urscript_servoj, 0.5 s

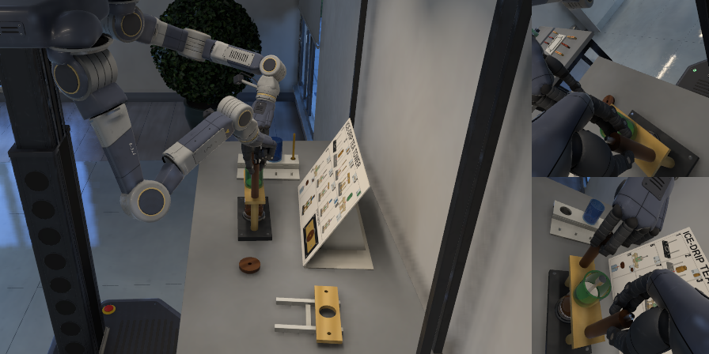R joints 29 28 -62 100 35 -76 -13, 446 -6 223, 0 -1 -100, 58 81 -1, 13, tips 15 34 123, 24 61 125, 6 63 125, -10 41 57, -21 41 52. L joints 43 65 -89 75 103 -81 -86, 449 137 219, 0 0 -100, 41 91 0, 13, tips 15 -33 124, 24 -61 125, 5 -61 125, -10 -41 57, -21 -41 52. Torso joints 672. Base. Camera 384 -1288 939, 6 86 -50, 100 -6 2
servoj([0.5060, 0.4931, -1.0808, 1.7460, 0.6144, -1.3286, -0.2332]) # right
rq_move(220) # right
set_thumb([0.015, 0.034, 0.123]) # right
set_index([0.024, 0.061, 0.125]) # right
set_middle([0.006, 0.063, 0.125]) # right
set_ring([-0.010, 0.041, 0.057]) # right
set_little([-0.021, 0.041, 0.052]) # right
servoj([0.7523, 1.1429, -1.5553, 1.3121, 1.7962, -1.4072, -1.5049]) # left
rq_move(220) # left
set_thumb([0.015, -0.033, 0.124]) # left
set_index([0.024, -0.061, 0.125]) # left
set_middle([0.005, -0.061, 0.125]) # left
set_ring([-0.010, -0.041, 0.057]) # left
set_little([-0.021, -0.041, 0.052]) # left
set_torso([0.672])
set_base([0.000, 0.000, 0.0000])

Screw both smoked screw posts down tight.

servoj([0.1434, 0.4096, -1.0070, 1.7886, -0.1694, -1.6119, 0.8994]) # right
rq_move(255) # right
set_thumb([0.017, 0.053, 0.116]) # right
set_index([0.022, 0.051, 0.121]) # right
set_middle([0.006, 0.050, 0.119]) # right
set_ring([-0.011, 0.043, 0.056]) # right
set_little([-0.021, 0.042, 0.051]) # right
servoj([0.3758, 1.2586, -1.6028, 1.0004, 1.7918, -1.8184, -2.2981]) # left
rq_move(254) # left
set_thumb([0.016, -0.050, 0.119]) # left
set_index([0.022, -0.051, 0.122]) # left
set_middle([0.006, -0.053, 0.121]) # left
set_ring([-0.010, -0.042, 0.056]) # left
set_little([-0.021, -0.042, 0.051]) # left
set_torso([0.673])
set_base([0.000, 0.000, -0.0001])
